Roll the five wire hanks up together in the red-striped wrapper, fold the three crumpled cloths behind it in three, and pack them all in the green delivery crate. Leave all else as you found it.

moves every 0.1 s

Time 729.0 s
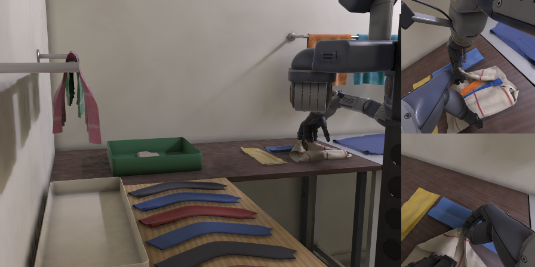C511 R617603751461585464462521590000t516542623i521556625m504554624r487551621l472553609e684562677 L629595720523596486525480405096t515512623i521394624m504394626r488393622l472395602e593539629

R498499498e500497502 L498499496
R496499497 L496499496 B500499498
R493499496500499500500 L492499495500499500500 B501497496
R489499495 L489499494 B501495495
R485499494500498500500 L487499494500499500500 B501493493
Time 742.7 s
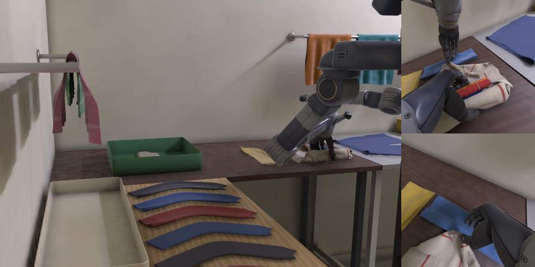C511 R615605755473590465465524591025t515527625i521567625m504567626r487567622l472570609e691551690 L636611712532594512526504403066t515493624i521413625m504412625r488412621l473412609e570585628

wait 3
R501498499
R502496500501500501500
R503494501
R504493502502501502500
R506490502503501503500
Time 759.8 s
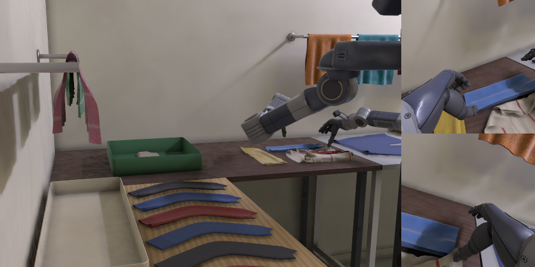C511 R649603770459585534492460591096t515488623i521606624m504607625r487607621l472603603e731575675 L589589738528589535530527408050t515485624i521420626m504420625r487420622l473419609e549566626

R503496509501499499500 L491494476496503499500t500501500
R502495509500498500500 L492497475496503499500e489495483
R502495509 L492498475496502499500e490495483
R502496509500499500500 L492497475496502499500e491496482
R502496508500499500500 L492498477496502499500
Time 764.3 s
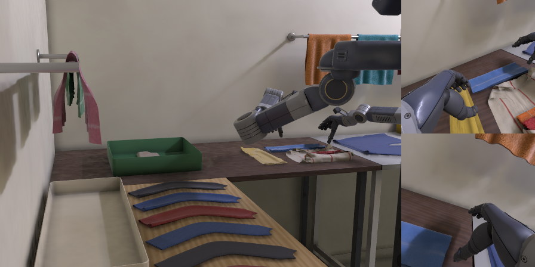C511 R651601777458585533490459591096t515488623i521606624m504607625r487607621l472603603e731568680 L583587721532591525526517405050t515486624i521421626m504421625r487420622l473418609e542564613

R502494489498499499500t500514501i500488501m500491500r500491500l500493504 L506500493499500500500t500499500i500501500r500505500l500505500
R504489480496498499500t500517501i500484501m500488500r500488500l500490505 L513501488497500501500t500494500i500503500m500501500
R504486476495498498500t500515501i500487500m500488500r500488500l500490505 L517501486497500502500t500497500i500503500m500503500r500503500l500502500
R504486476495499498500t500513500i500489500m500488500r500488500l500489503 L517501486497500502500t500497500m500501500r500501500l500501500
R504487476495499498500t500513500i500487500m500488500r500488500l500489501e513492498 L516501486497500501500t500494499i500504499m500503500e500498504
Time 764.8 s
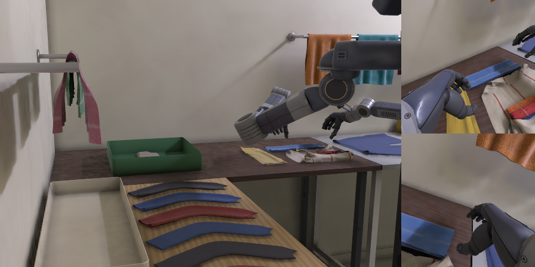C511 R652597768460587527487465593072t515505624i521589625m504594625r487594621l472592608e737567678 L588588717530593522525514404044t515482625i521424626m504423625r488425622l473422609e543565613

R504488476495498498500t500512500i500488500m500488500r500488500l500487500e513491499 L516501487496500501500t500499500i500502500m500501500e499497505
R504488476495498498500t500503500i500495500m500488500r500488500l500496500e512491499 L516501487496499502500t500495500i500503500m500502500e501498506
R504488476495498498500t500502500i500496500m500495500r500495500l500496500 L516501487497499502500t500502500i500499500e501499506
R504492475495499498500t500502500i500497500m500495500r500495500 L513501489498500501500i500499500
R502497474495499498500t500503500 L510501492498500501500m500501500
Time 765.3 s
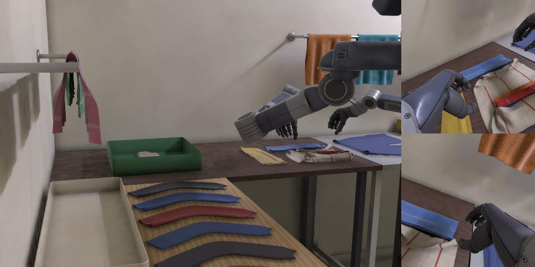C511 R655590754463591518483475595045t515517624i521575625m504577625r487577622l473578609e744563677 L597589709527595516526509404039t515480624i521426625m504425625r488425622l473423609e543564615

R501500473495498497500m500498500 L509501494498500500500
R501500473495498497500t501507499i500495499m500497499 L509501495498500500500
R502500473495498497500t500502500i500499500m500499500e507497497 L510501494498500501500
R502500473495498498500t500499500i500501500e507496497 L510501494498500501500
R503500473496499498500e506497497 L509501494
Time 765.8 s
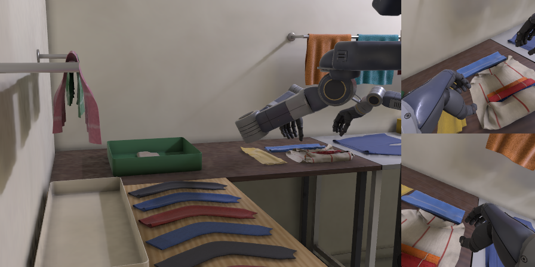C511 R656591739467594508479484597038t515521624i521573625m504574625r487575622l473577609e748563674 L602590707526596512526505404040t515481624i521425625m504426625r488425622l473423609e544564618

R502500472496499497500 L509501494498500500500
R502500473495498497500 L509501494
R501500473495498497500 L509500495498500501500
R501500473495498497500 L509501494498500501500
R502500473495499497500 L509501494498501501500
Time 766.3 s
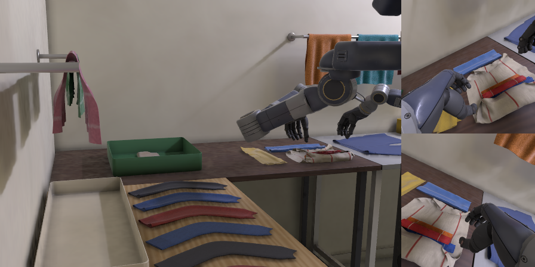C511 R657591724472596499476494597040t515519624i521574625m504574625r487575622l473577609e750563672 L607591704525596509526502403040t515481624i521425625m504426625r488425622l473423609e545564621

R502500473495499497500e504497499 L509501494
R501500474496498498500e503496499 L509501495498500500500
R501500484 L506501496
R500500494 L502500498
hold
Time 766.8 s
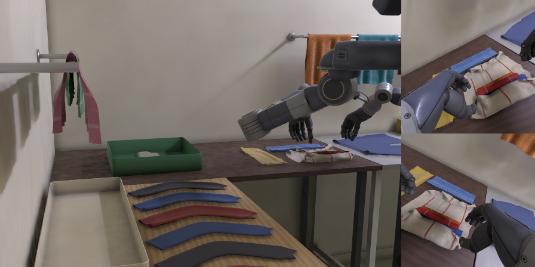C511 R657592714474596494474499597040t515519624i521574625m504574625r487575622l473577609e752562671 L610592702525597506526500403040t515481624i521425625m504426625r488425622l473423609e546564623

hold
hold
hold
R500504499498500499500t500505500i500496500m500495500r500495500l500495500 L501504501499494500500t500495500i500505500m500505500r500505500l500504500
R500508498496500498500 L503508502498488500500
R500510498496500497500t500501500i500499500m500499500 L504510502497486501500r500504500l500504500e510502516
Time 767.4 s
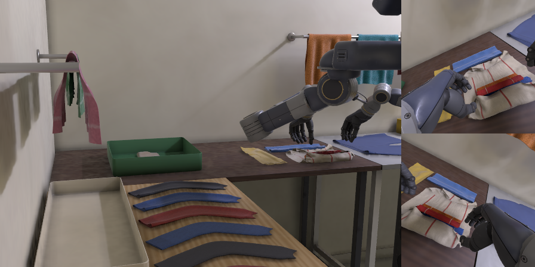C511 R658594714476597490474504597032t515523624i521571625m504570625r487570622l473573609e751562672 L611594703524597507536498407032t515477624i521430625m504430625r488429622l473427609e548565625

R500510497496500497500t500504500i500498500m500499500 L503510502497486501500t500497500m500501500e510500516
R500509497496500498500t500501500 L503510503497486500500t500499500
R500509497496500498500t500503500 L503510502497487500500t500497500i500502500m500501500
R499509498496500498500t500499500i500501500 L503510502496487500500t500501500i500501500m499500500
R499509498496500498500t500499500i500500501 L503510502497487501500t500501500
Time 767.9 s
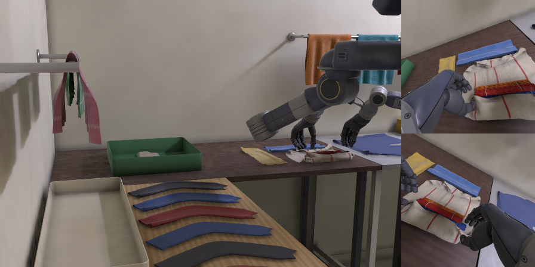C511 R657599713481597482475512596030t515524624i521570625m504569625r487570622l473572609e749562673 L612600704522597506559492420029t515475624i521431625m504431625r488430622l473428609e555567633

R500508498t500499500 L502510501498492501500i500499500
R500507499i500499500 L501509500m501500500
R500507499 L500508499m501500500
R500507499 L500508499
R500507499 L500508499e499501498
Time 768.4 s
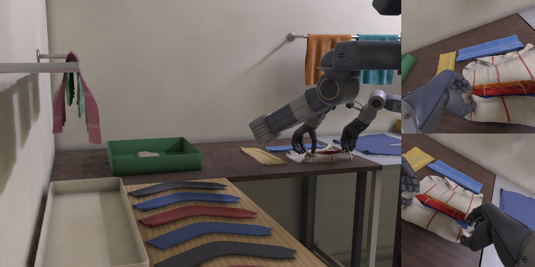C511 R657604713481596481475514596030t515524624i521569625m504569625r487570622l473572609e748564672 L613605705521598506562491422030t515476624i521431625m504431625r488430622l473428609e557569634

R500506500 L500507499
R500506499 L499507499
R500506499e500499501 L500507499
Re500498502 L500505499
hold
